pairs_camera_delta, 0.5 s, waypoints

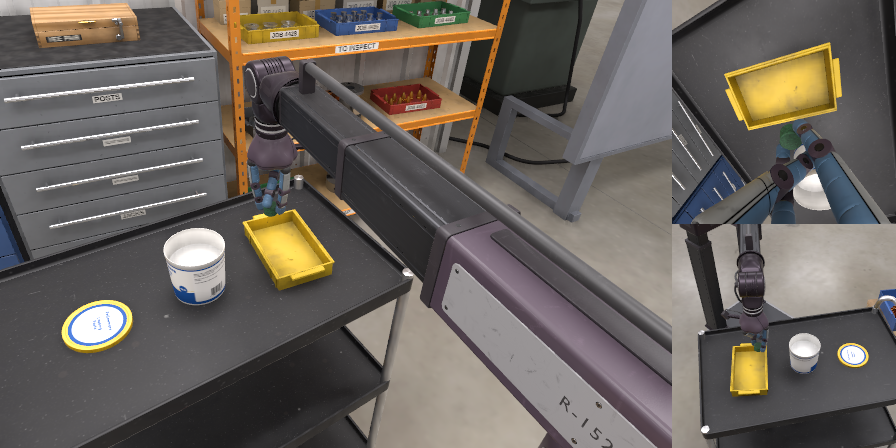R -123 -50 975, -6 77 64, -30 60 -75, 36, tips 0 34 130, 17 11 156, -22 11 157. Camera 1561, 7 -79 -61

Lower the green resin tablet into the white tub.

position x=-112 y=+46 z=-73 rotation rx=-1.7 ry=-0.4 rz=+0.4 grip=-15 index index_x=-19 index_y=-1 index_z=-5 middle middle_x=+19 middle_y=-4 middle_z=-5
